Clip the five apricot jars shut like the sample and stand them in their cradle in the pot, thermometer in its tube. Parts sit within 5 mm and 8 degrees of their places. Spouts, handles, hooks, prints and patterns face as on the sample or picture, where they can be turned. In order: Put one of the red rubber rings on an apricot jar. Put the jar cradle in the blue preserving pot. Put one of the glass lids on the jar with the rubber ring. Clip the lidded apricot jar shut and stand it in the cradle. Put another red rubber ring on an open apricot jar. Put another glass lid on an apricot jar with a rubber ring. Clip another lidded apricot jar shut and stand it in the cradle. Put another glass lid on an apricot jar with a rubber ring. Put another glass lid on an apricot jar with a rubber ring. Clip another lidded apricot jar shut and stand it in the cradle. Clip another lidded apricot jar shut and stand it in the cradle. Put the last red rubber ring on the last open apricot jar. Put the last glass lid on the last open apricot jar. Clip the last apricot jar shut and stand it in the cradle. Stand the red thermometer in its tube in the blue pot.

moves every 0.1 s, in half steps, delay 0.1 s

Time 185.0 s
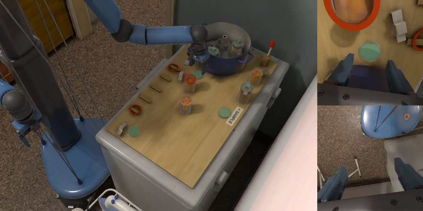C555 R378763399500600500559500580094e313703446 L545771493509599509431499573064e460714496

L500504500
L500516500
L500532500
L500538500
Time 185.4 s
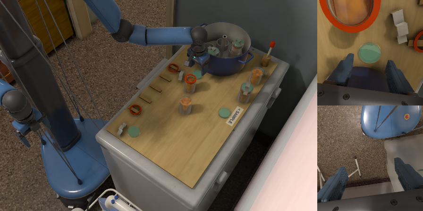C555 R378763399500600500559500580094e313703446 L545774493509599509431499573064e460714496

L500538500
L500530500
L500520500
L500510500
